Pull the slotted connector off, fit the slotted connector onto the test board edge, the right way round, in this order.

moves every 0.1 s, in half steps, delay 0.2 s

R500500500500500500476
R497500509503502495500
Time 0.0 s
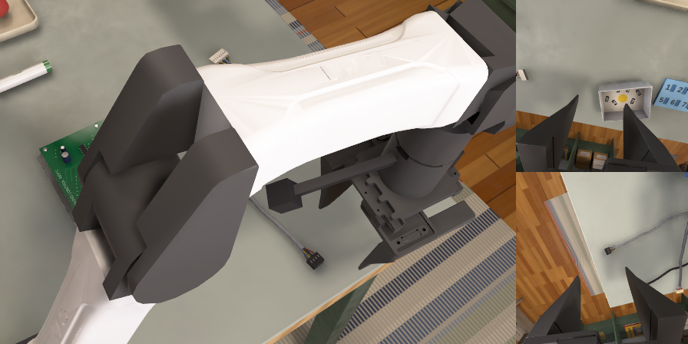C558 R531639317498600500451499587075 L459640445499600499451501587075

R492498526506504487500
R486496539511506480500
R481488547516508473500
R468482558519508467500
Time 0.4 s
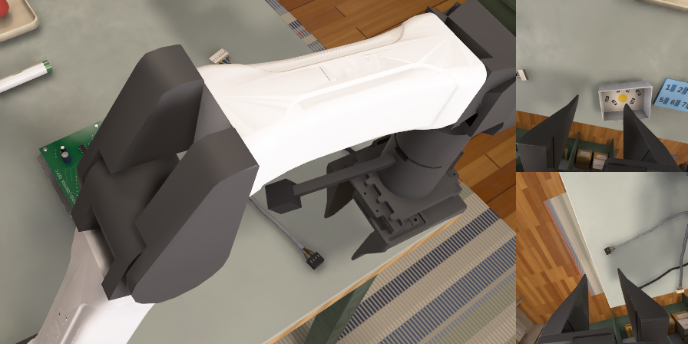C558 R531640318498600500452499588051 L459640445499600499451501587075

R447482561520508462500
R423490567520506460500
R404500574520506460500
R399506577522506460500
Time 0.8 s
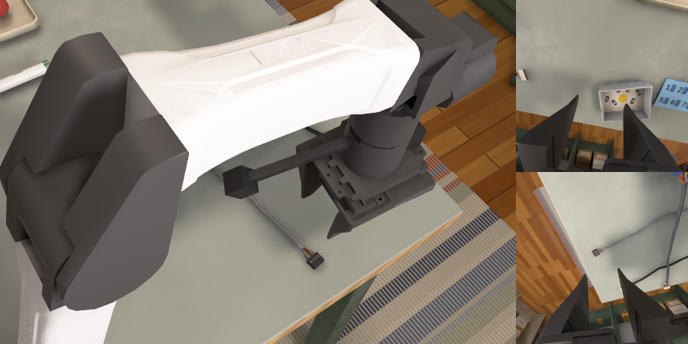C558 R524638324510599507452499588051 L459640445499600499451501587075

R402510574524510460500
R406512571526512460500
R410512571528512459500
R412516570528510461500
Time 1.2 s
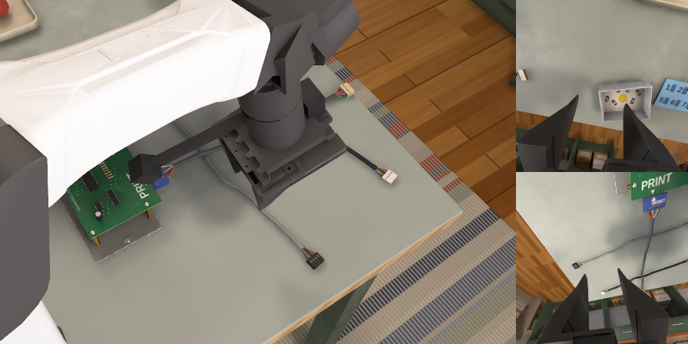C558 R505640334524596515448500586051 L459640445499600499451501587075

R411524566527504465500
R421532555520500475500
R437538538509498482500
R459532525504500487500
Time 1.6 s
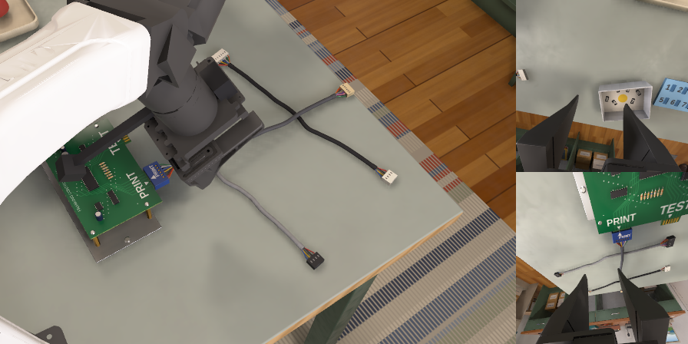C558 R488644343537590525445499584051 L459640445499600499451501587075

R482520515
R497516507
hold
hold
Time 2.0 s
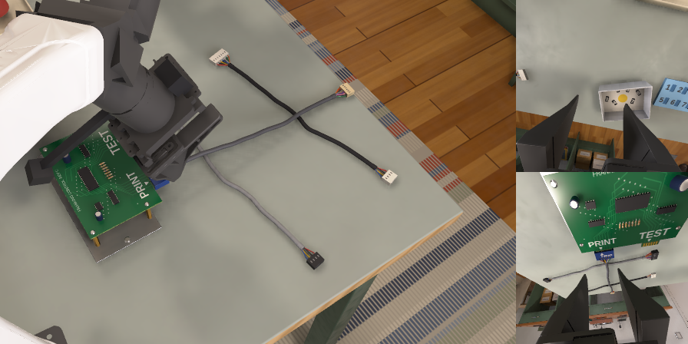C558 R480647347540587529443500582051 L459640445499600499451501587075

R503520506501504496500
R505532517509506495500
R501546522511508492500
R499556518
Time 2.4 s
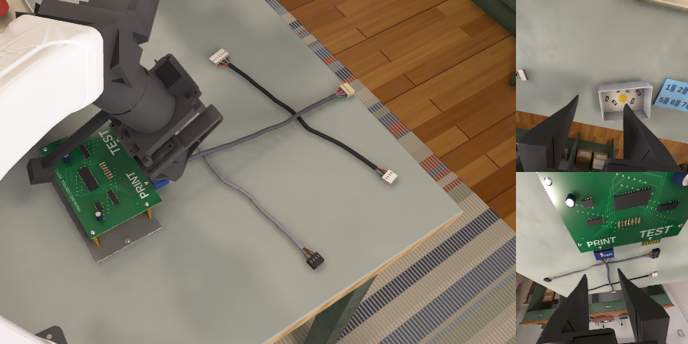C558 R481648347542586529444499583051 L459640445499600499451501587075

R496556513505504495500
R495552507
R496544503502502498500
R496538501500502498500
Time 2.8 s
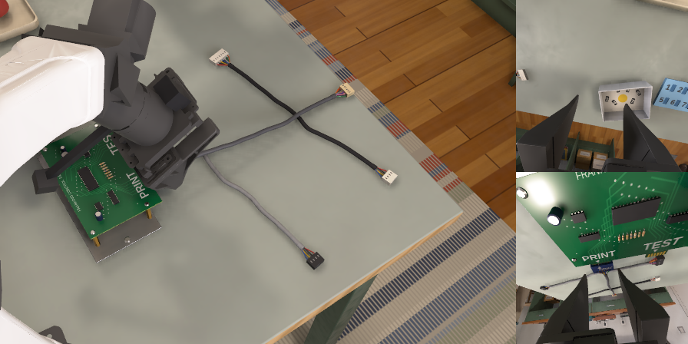C558 R480655348544585530445499584051 L459640445499600499451501587075

R496530501
hold
hold
R500510498
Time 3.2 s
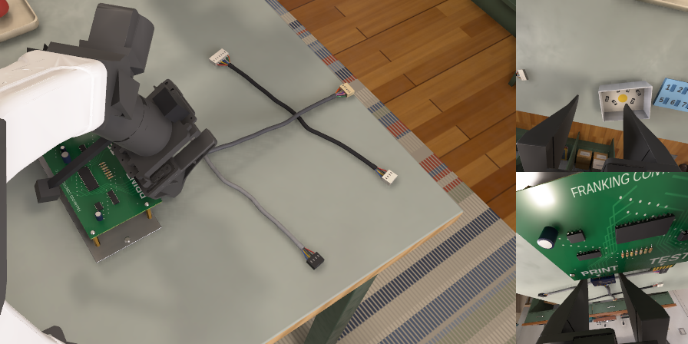C558 R479659348544585530446499584051 L459640445499600499451501587075

R500510498498502498460
R500506498498500498460
R500500502500500498460
R502498500500500498469
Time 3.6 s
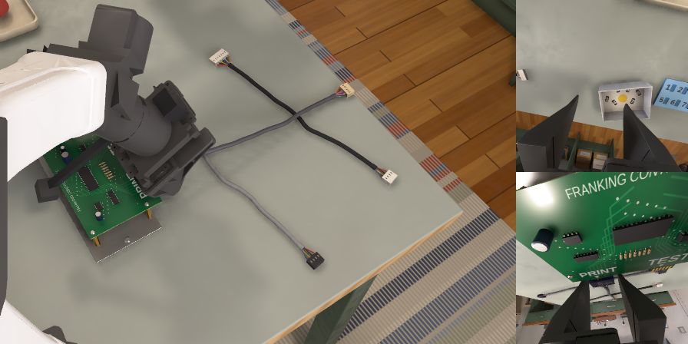C558 R479659349544585530446498584036 L459640445499600499451501587075

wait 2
R522478525513504490500
R542460550524510482500
R566440573536516474500
R586420596547520466500
R603402614558524459500
R612392622564528456500
R592414607553522463500
R559444580539514476500
R512474537515502494500
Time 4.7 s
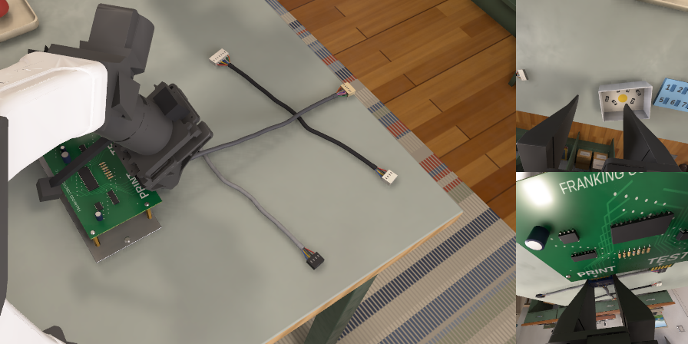C558 R482659349546583531447498585031 L459640445499600499451501587075

R450526467482488515500
R440546439469486519500
hold
R467530457
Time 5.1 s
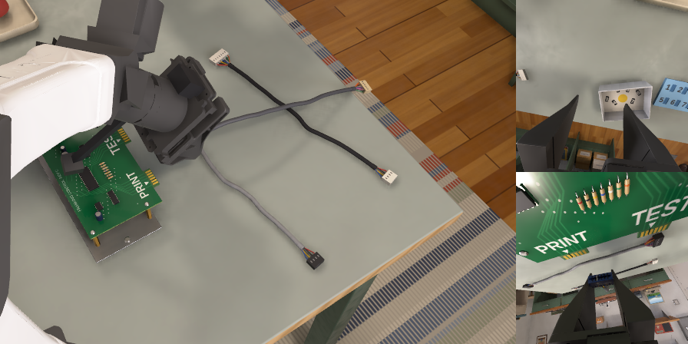C558 R486654357552576539449491586031 L459640445499600499451501587075

hold
hold
R484482488492502503500
R477454495492506501500
R467440519
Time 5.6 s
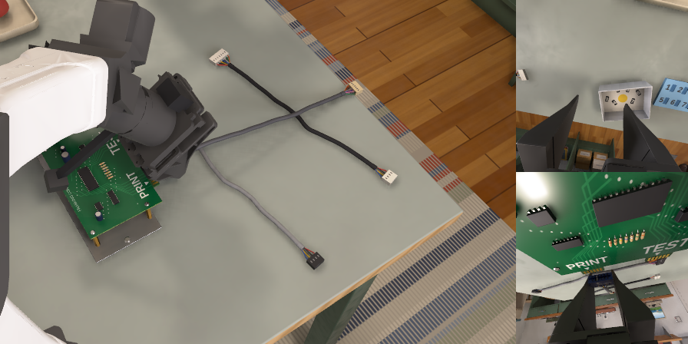C558 R482657352548581534447496585031 L459640445499600499451501587075

R457434549
R446460567497500505500
R440498570495496505500
R452536558
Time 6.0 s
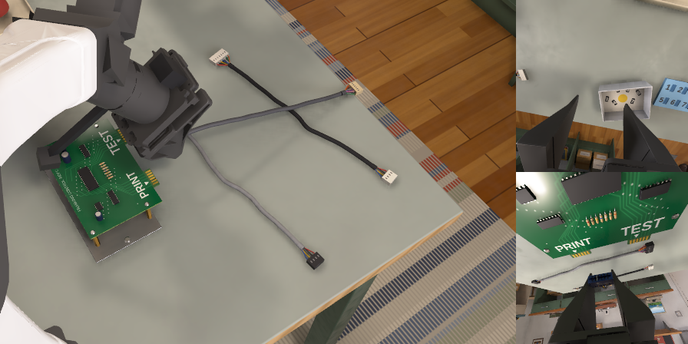C558 R480648358550579535449494586031 L459640445499600499451501587075

R465560546
R480568527496502499500
R491564518498502498500
R497552509
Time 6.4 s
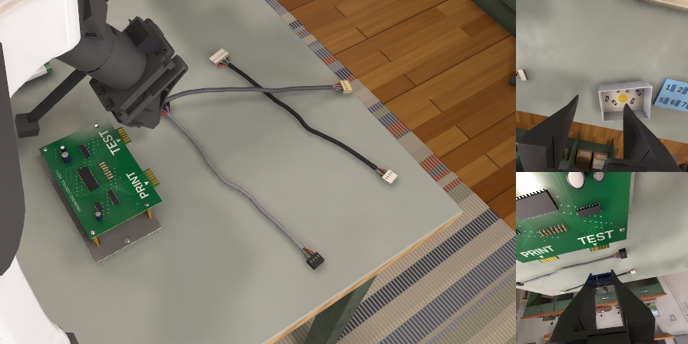C558 R472650366547582534446496584031 L459640445499600499451501587075

R502542498497502496500
hold
hold
R502514500
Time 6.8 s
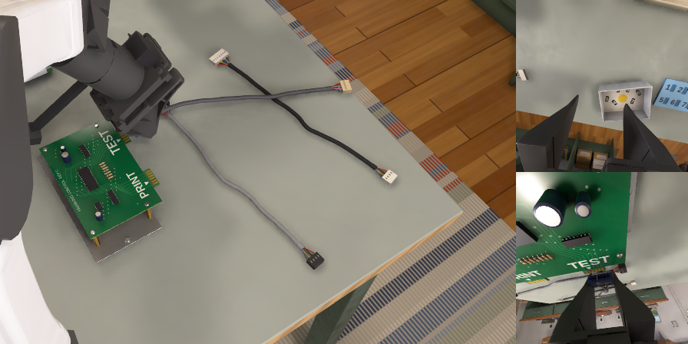C558 R471658367547582532446497584031 L459640445499600499451501587075

hold
R501512496500502498500
R503502491498502502500
R502492488499502508500
R502488488
hold
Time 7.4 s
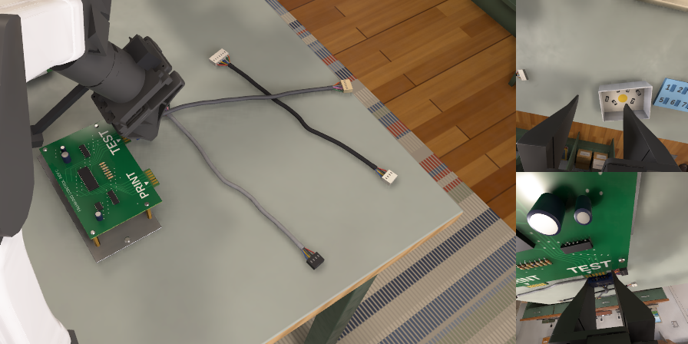C558 R471658368547582532446497584031 L459640445499600499451501587075

hold
hold
R499488496
hold
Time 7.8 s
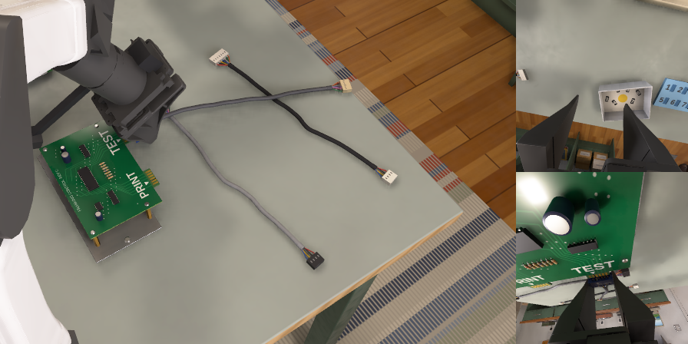C558 R471658366545584531447497585031 L459640445499600499451501587075

hold
R497492496501500504500
R495496495499498504500
R489500492497498509500
R481502485494496513500
R465510469485492519500
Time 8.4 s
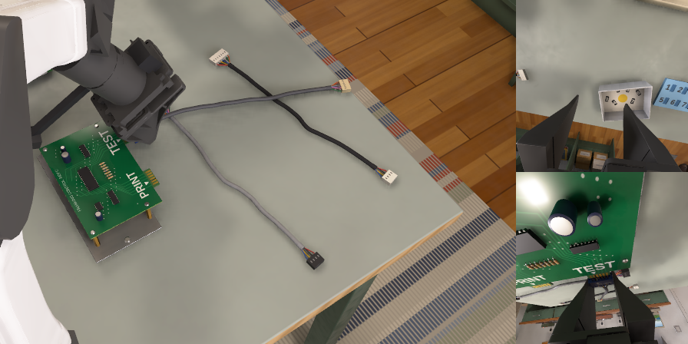C558 R471659366545584531447497585031 L459640445499600499451501587075

R452516455479490521500
R452520451477490522500
hold
hold
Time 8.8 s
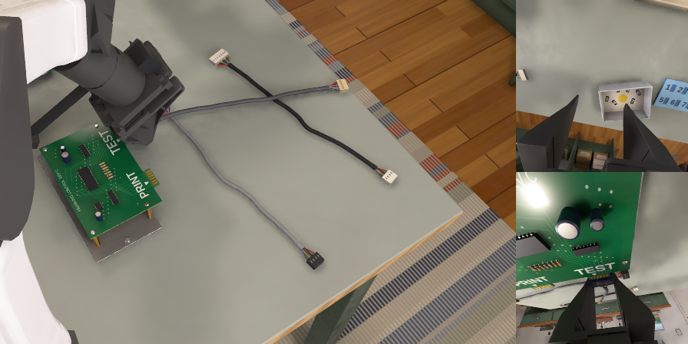C558 R469659366542586531445496584031 L459640445499600499451501587075

R440522437475488520500
R420528417469484525500
R402536388456480531500
R385542358443478539500
R375546335434476545500
R367546320427474550500
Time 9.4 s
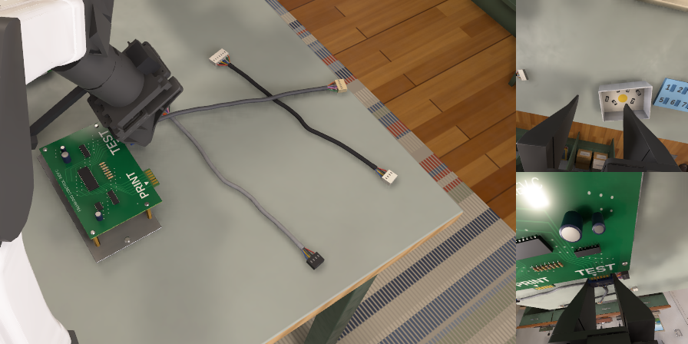C558 R468659365541586531445496583031 L459640445499600499451501587075

R368546318425474550500
R380544330430476547500
R418534387453484534500
R457524442474492518500
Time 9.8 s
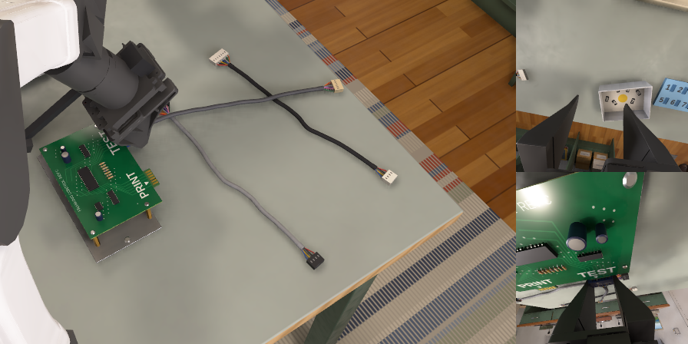C558 R467659364541586531444497583031 L459640445499600499451501587075

R465520455480492515500
R463520455482492515500
hold
hold
R488504488497498505500
R515488516509504495500
R524480527515508490500
R529476530517508489500
R513486516509504495500
R494496503502498502500
R490498498500496502500
hold
R493498497500498502500
hold
R495498497500498502523
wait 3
R495494497
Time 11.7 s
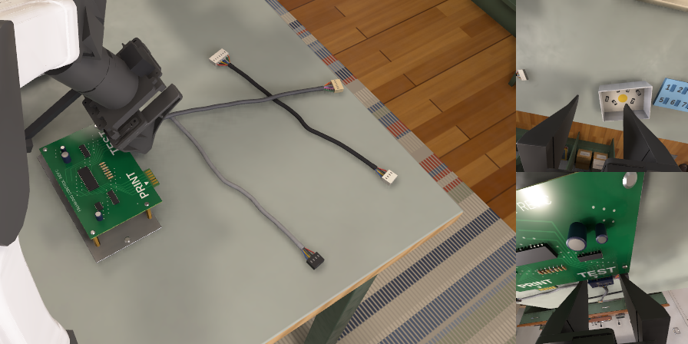C558 R468659365543585531445497584054 L459640445499600499451501587075

R502474486494498503500
R506448477490500502500
R510416474
R510384484
R507368495504500501500
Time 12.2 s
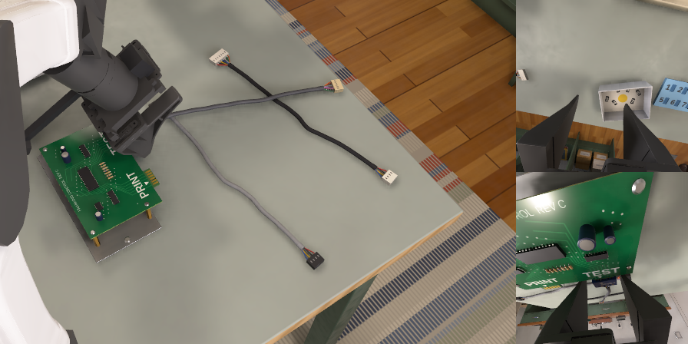C558 R469657363543586527445500584054 L459640445499600499451501587075

R502374498506498501500
R498396498506498501500
R495420497504498501500
R495446495
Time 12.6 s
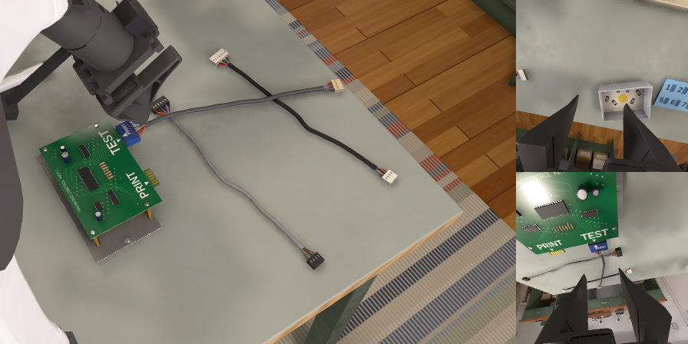C558 R469639365543584532446496584054 L459640445499600499451501587075

hold
hold
hold
hold
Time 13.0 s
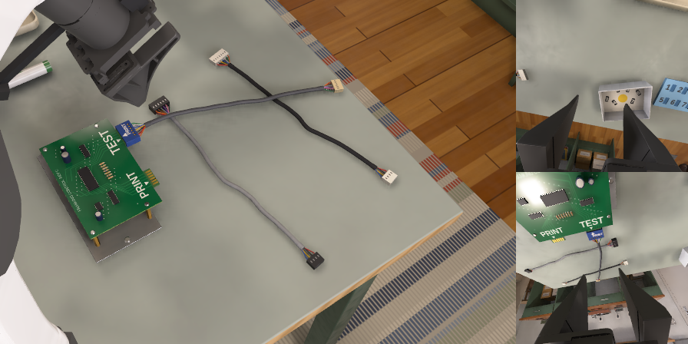C558 R469634365543584532445496584054 L459640445499600499451501587075

hold
hold
hold
hold
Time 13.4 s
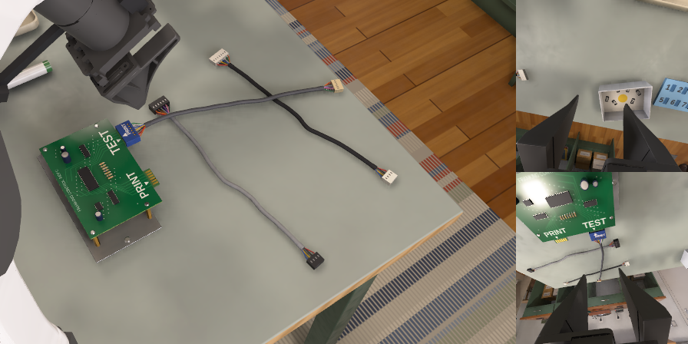C558 R469634364543585531445497584054 L459640445499600499451501587075

hold
hold
hold
hold
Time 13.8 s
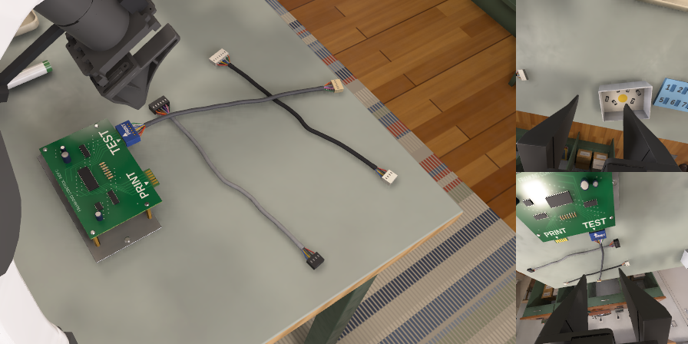C558 R469634364543585531445497584054 L459640445499600499451501587075

hold
hold
hold
hold
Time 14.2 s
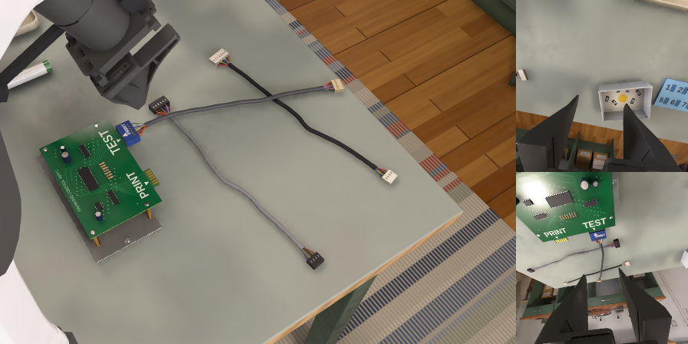C558 R469634364543585531445497584054 L459640445499600499451501587075

done
